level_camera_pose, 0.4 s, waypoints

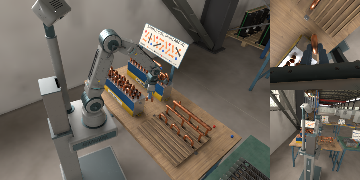R 155 884 1003, -1 100 -1, -9 -1 -100, 15. Base. Camera 1097, 4 64 77, 100 -6 0
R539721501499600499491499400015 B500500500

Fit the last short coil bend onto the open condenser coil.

R521714522499600499513499401000
